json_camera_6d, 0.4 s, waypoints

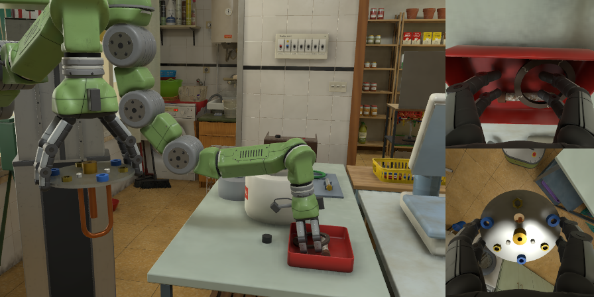R -211 38 642, -1 98 21, 83 -11 55, 126, tips 19 -71 147, 18 72 147, -18 72 146, -18 -71 147. L 239 263 1086, 19 97 17, 20 -21 96, 60, tips 18 38 141, 18 -38 141, -18 -40 142, -18 40 142. Base. Camera 503, 1 -98 -21
{"right": {"position": [-0.211, 0.038, 0.642], "rotation": [-0.560, -0.183, 0.808, 0.829, -0.113, 0.548], "gripper": 0.126, "thumb": [0.019, -0.071, 0.147], "index": [0.018, 0.072, 0.147], "middle": [-0.018, 0.072, 0.146], "ring": [-0.018, -0.071, 0.147]}, "left": {"position": [0.239, 0.263, 1.086], "rotation": [-0.963, 0.146, 0.228, 0.196, -0.205, 0.959], "gripper": 0.060, "thumb": [0.018, 0.038, 0.141], "index": [0.018, -0.038, 0.141], "middle": [-0.018, -0.040, 0.142], "ring": [-0.018, 0.040, 0.142]}, "base": [0.000, 0.000, 0.000]}

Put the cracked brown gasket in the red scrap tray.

{"right": {"position": [-0.211, 0.035, 0.641], "rotation": [-0.560, -0.182, 0.809, 0.829, -0.112, 0.548], "gripper": 0.112, "thumb": [0.017, -0.039, 0.151], "index": [0.021, 0.027, 0.151], "middle": [-0.015, 0.024, 0.150], "ring": [-0.015, -0.020, 0.150]}, "left": {"position": [0.237, 0.266, 1.087], "rotation": [-0.963, 0.143, 0.227, 0.196, -0.206, 0.959], "gripper": 0.126, "thumb": [0.018, 0.078, 0.144], "index": [0.018, -0.079, 0.144], "middle": [-0.018, -0.067, 0.147], "ring": [-0.018, 0.067, 0.147]}, "base": [0.000, 0.000, 0.000]}
